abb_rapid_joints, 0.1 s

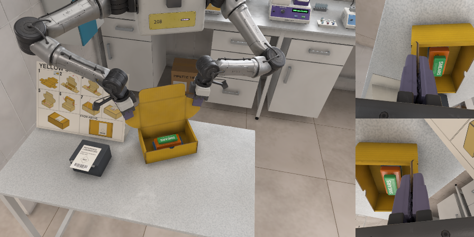R joints 85 59 -110 120 81 -62 -45, 409 -249 991, -3 17 -98, -96 -28 -2, 2. L joints 52 28 -73 118 61 -93 -18, 390 43 991, -1 -17 -99, 99 -16 2, 2. Torso joints 453. Base. Camera 1256 -259 1758, -70 18 -69, 22 97 2
T_ROB_R: MoveAbsJ [84.6,58.8,-110.4,120.1,81.0,-62.1,-44.7], vmax, fine, tool0;
T_ROB_R: g_MoveTo 2.0;
T_ROB_L: MoveAbsJ [51.9,28.4,-72.7,118.4,61.1,-93.0,-17.9], vmax, fine, tool0;
T_ROB_L: g_MoveTo 2.0;
Set_torso [453.2];
Set_base [0.0,0.0,0.0];

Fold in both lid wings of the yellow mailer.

T_ROB_R: MoveAbsJ [86.5,54.9,-111.6,115.4,87.2,-64.1,-62.3], vmax, fine, tool0;
T_ROB_R: g_MoveTo 0.4;
T_ROB_L: MoveAbsJ [55.2,27.0,-74.1,113.1,67.2,-92.2,-35.2], vmax, fine, tool0;
T_ROB_L: g_MoveTo 0.0;
Set_torso [452.0];
Set_base [0.0,-0.1,0.0];
